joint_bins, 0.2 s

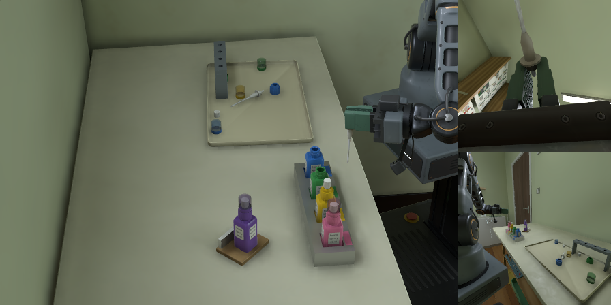R joints -60 24 109 -80 92 -43, 420 255 238, 77 -62 -10, 63 77 5, 10. Torso joints 408. Base. Camera 1086 1373 1082, -27 -76 -58, -93 36 -3

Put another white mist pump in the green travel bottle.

130 129 127 123 124 124 0 128 128 128 128
